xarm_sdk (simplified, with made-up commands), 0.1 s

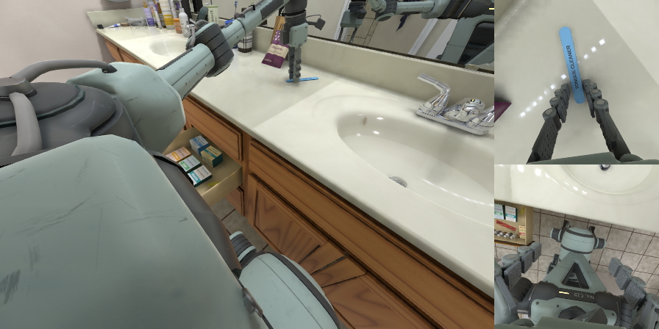R 329 46 1092, 0 0 -100, 0 -100 0, 116. L 716 453 837, 18 -10 -98, -48 -88 0, 28. Head 48 49. Camera 120 58 1091, 44 49 -75, 75 -66 0
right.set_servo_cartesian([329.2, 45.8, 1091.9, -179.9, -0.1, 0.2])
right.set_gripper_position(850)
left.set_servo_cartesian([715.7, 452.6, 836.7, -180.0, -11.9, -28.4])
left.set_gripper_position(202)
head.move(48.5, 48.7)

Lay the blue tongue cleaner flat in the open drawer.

right.set_servo_cartesian([329.3, 45.9, 1091.8, -179.9, -0.1, 0.2])
left.set_servo_cartesian([715.7, 452.6, 835.3, -180.0, -11.9, -28.4])
left.set_gripper_position(99)
